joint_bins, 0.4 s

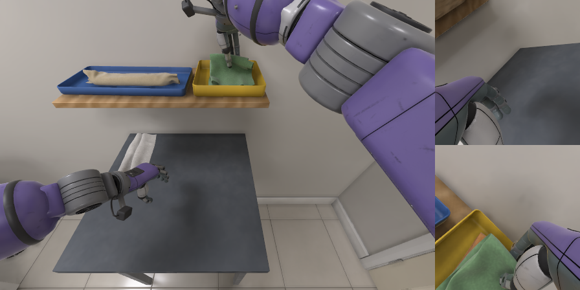R joints 124 -1 -74 37 52 -82 32, 711 -36 377, 0 -20 -98, 100 0 0, 0, tips 15 43 122, 21 57 125, 4 57 124, -13 52 122. L joints 58 69 -61 125 30 -43 44, 447 191 88, 12 -6 -99, -90 42 -14, 59, tips 15 -10 124, 21 -84 125, 4 -84 125, -13 -85 122. Torso joints 435. Base. Head 0 45. Camera 166 0 561, 71 0 -70, 0 -100 0

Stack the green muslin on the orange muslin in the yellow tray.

131 107 133 77 131 150 106 0 128 128 128 128 128 128 128 128 128 128 128 128 128 128 128 128 128 128 128 159 128 128 128 128 128 128 128 128 128 128 128 128 128 128 128 128 128 128
